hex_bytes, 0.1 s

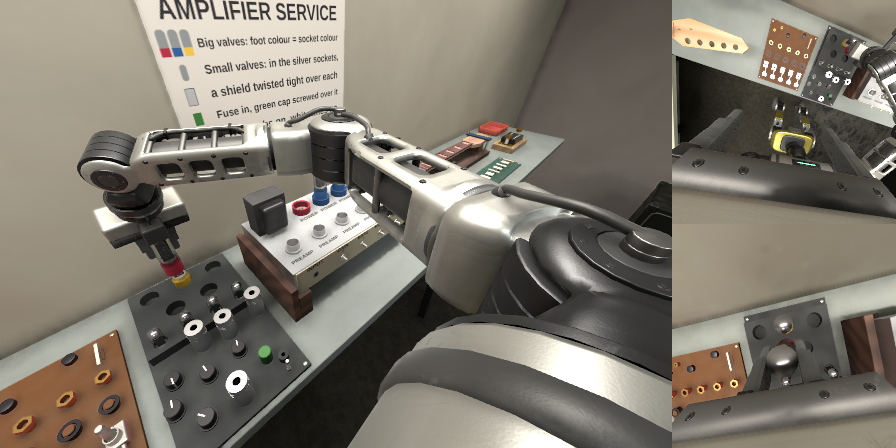R -330 335 361, -24 94 25, 74 1 67, 32. L -351 -82 22, 0 100 0, 67 0 74, 110. Base. Head -48 38. Camera 496, 0 61 79, 100 0 0

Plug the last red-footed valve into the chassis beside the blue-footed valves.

84F9177B9800800800CD8800800800800800800000800800800800800
